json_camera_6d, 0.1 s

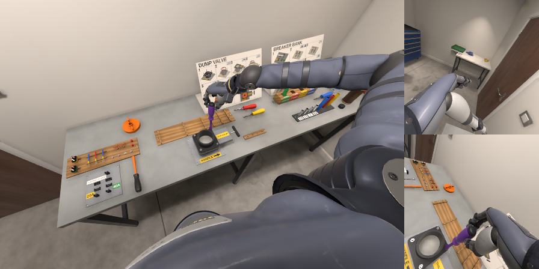R 45 -123 662, -9 52 85, -80 -55 25, 19, tips 14 30 123, 25 66 126, 6 63 125, -11 43 56, -22 42 51. L -506 -1 181, -65 -15 74, 63 -65 42, 96, tips 15 12 123, 21 -106 124, 4 -106 125, -13 -107 122, -28 -104 102. Base. Head -22 57. Camera 1615, 0 -54 -84
{"right": {"position": [0.045, -0.123, 0.662], "rotation": [-0.592, 0.657, -0.467, -0.801, -0.545, 0.248], "gripper": 0.019, "thumb": [0.014, 0.030, 0.123], "index": [0.025, 0.066, 0.126], "middle": [0.006, 0.063, 0.125], "ring": [-0.011, 0.043, 0.056], "little": [-0.022, 0.042, 0.051]}, "left": {"position": [-0.506, -0.001, 0.181], "rotation": [-0.419, -0.741, -0.524, 0.630, -0.653, 0.420], "gripper": 0.096, "thumb": [0.015, 0.012, 0.123], "index": [0.021, -0.106, 0.124], "middle": [0.004, -0.106, 0.125], "ring": [-0.013, -0.107, 0.122], "little": [-0.028, -0.104, 0.102]}, "base": [0.000, 0.000, 0.000], "head": [-0.390, 1.000]}

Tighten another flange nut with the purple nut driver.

{"right": {"position": [0.047, -0.118, 0.669], "rotation": [-0.786, 0.496, -0.369, -0.613, -0.704, 0.359], "gripper": 0.004, "thumb": [0.018, 0.053, 0.115], "index": [0.021, 0.048, 0.120], "middle": [0.006, 0.054, 0.122], "ring": [-0.010, 0.043, 0.057], "little": [-0.022, 0.042, 0.051]}, "left": {"position": [-0.506, -0.003, 0.183], "rotation": [-0.419, -0.742, -0.523, 0.630, -0.653, 0.421], "gripper": 0.096, "thumb": [0.015, 0.012, 0.123], "index": [0.021, -0.106, 0.124], "middle": [0.004, -0.106, 0.125], "ring": [-0.013, -0.107, 0.122], "little": [-0.028, -0.104, 0.102]}, "base": [0.000, 0.000, 0.000], "head": [-0.388, 0.998]}
